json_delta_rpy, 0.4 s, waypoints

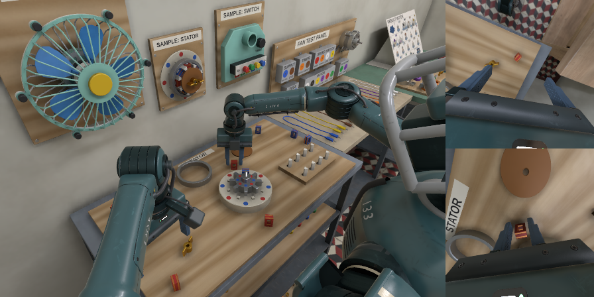R 581 -68 34, -1 0 -100, -68 -73 1, 32. L 369 330 158, -1 0 -100, -14 99 0, 110. Base. Camera 39 463 642, 60 -54 -59, -67 -74 -1

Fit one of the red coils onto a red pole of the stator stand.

{"right": {"position": {"x": 0.0, "y": 0.0, "z": 0.1}, "grip": 0.00}, "left": {"position": {"x": 0.0, "y": -0.1, "z": 0.3}}}
